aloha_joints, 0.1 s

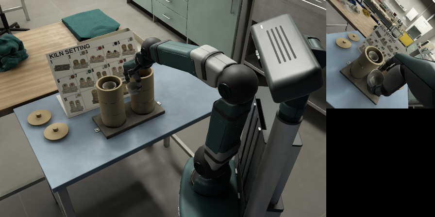R joints 46 -14 120 37 0, 360 -293 254, 0 0 -100, 69 -73 0, 30, tips 15 15 124, 15 77 125, 6 45 63. Torso joints 475. Base. Camera 156 680 1006, 7 -75 -66, -100 -9 0
[0.810, -0.241, 2.099, 0.641, 0.008, 0.32, 0.015, 0.015, 0.124, 0.015, 0.077, 0.125, 0.006, 0.045, 0.063, 0.475, 0.000, 0.000, 0.000]

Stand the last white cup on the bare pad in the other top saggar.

[0.900, -0.180, 1.950, 0.720, -0.003, 0.16, 0.015, 0.029, 0.122, 0.017, 0.063, 0.123, 0.006, 0.045, 0.062, 0.475, 0.000, 0.000, 0.000]
